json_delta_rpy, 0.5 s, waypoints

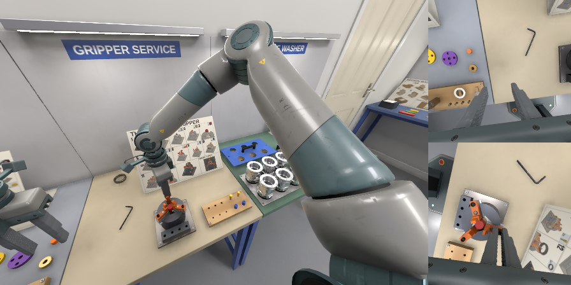R 532 -10 105, 0 0 -100, 99 17 0, 8. L 460 295 161, 0 0 -100, 0 -100 0, 54. Base. Camera 136 -34 587, 75 -34 -57, -41 -91 0

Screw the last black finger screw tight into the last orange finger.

{"right": {"position": {"x": -0.3, "y": 0.4, "z": 0.1}, "rotation": {"roll": 0.3, "pitch": -0.2, "yaw": -2.4}, "grip": 0.14}, "left": {"position": {"x": 0.0, "y": 0.1, "z": -0.1}, "rotation": {"roll": 0.1, "pitch": 0.0, "yaw": 0.0}}}
